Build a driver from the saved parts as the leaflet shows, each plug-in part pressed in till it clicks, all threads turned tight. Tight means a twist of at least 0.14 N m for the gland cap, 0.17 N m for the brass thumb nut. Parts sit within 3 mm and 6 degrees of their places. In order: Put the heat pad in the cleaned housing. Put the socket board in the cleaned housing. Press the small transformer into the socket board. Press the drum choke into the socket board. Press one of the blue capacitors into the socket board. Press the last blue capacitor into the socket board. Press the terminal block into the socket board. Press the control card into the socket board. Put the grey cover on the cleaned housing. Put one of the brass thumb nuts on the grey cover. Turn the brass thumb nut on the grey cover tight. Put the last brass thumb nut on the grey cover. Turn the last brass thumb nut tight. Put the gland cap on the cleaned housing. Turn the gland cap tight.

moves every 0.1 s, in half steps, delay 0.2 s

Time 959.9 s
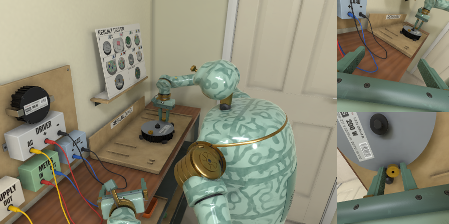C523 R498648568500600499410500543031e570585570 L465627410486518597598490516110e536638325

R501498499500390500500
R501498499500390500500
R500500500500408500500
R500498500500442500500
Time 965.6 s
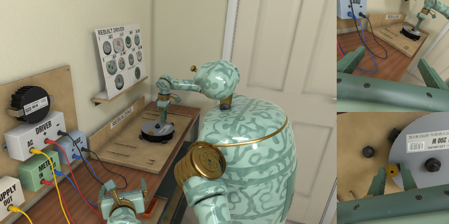C523 R498648568501600500472500404030e569599571 L466627410486518597598490516110e535638325

R501498499500402500500
R500498500500394500500
R500498500501394501500
R501500499501394501500e503482500
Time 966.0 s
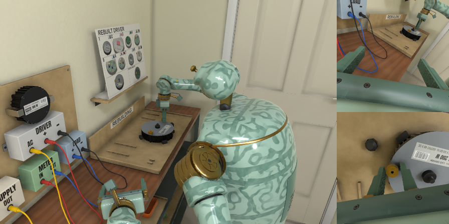C523 R498648568501600499515499401030e570597571 L466627410486518597598490516110e535638325

R501500499500392500500
R500498500500392500500
R500498500500394500500
R500498500500394500500
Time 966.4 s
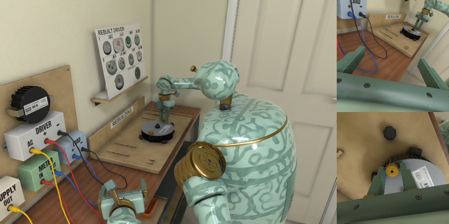C523 R498648568500600499581499442030e570594571 L466627410486518597598490516110e535638325

R500498500500392500500
R500500500501392501500
R501498499501394501500
R503498500501394499500
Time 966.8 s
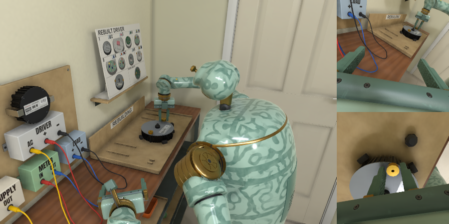C523 R498648568501600499598500519030e570591571 L465627410486518597598490516110e535638325

R500498500500392500500
R500500500500394500500
R501500501500394500500
R501498499500392500500e500482497
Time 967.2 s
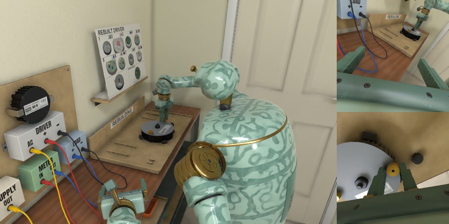C523 R498648568501600499554500584030e570589571 L465627410486518597598490516110e535638325

R501498499500392500500
R500498500501394501500
R500500500500394500500
R500498500500392500500
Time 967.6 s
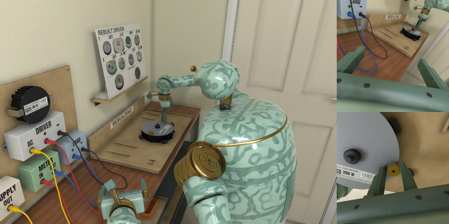C523 R498648568501600499477501597030e570586570 L466627410486518597598490516110e535638325

R500498500500392500500
R501500499500394500500
R500500500500394500500
R500498500500392500500
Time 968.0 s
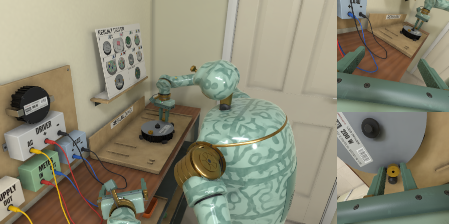C523 R498648568500600499414501550030e570585570 L465627410486518597598490516110e535638325

R501498499500392500500
R501500499500394500500
R500498500501412501500
R500498500500442500500
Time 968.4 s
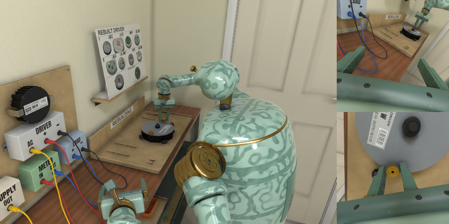C523 R498648568500600499404500472030e570583570 L465627410486518597598490516110e535638325

R503500500501470499500
hold
R500498500500498500500
hold
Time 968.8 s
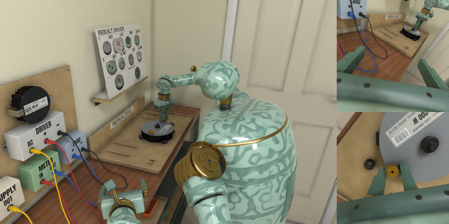C523 R498648568500600500427500431030e569582570 L466627410486518597598490516110e535638325

R501500499500500500481
R501500499
hold
hold
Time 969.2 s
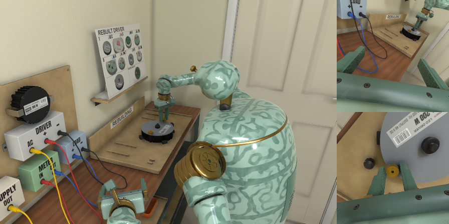C523 R498648568500600500428500431030e569582570 L465627410486518597598490516110e535638325

R500500500500526500500
R500500500500570500500
R500500500500598500500
R500500500499606501500e500500500
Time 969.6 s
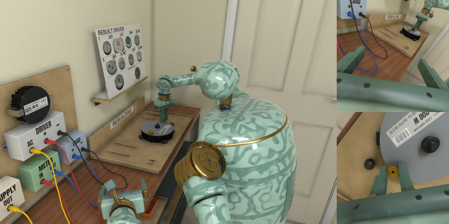C523 R498648568500600500423500436023e569582570 L466627410486518597598490516110e535638325

R500500500499608501500
R501498499499610501500
R501498499499610501500
R501498499500610500500
